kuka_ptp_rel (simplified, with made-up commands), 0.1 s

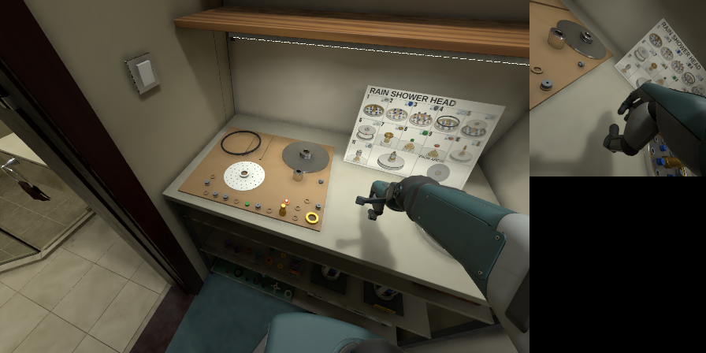R joints 6 -14 138 18 -1, 443 -25 75, 2 -1 -100, 100 -9 2, 13, tips 18 27 106, 17 67 108, 6 43 74. Torso joints 478. Base. Camera 18 193 581, 68 17 -72, 24 -97 0

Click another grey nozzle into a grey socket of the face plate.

PTP_REL {A1 -3.19, A2 1.29, A3 -0.43, A4 -1.24, A5 -0.07}
GRIP(12.9)
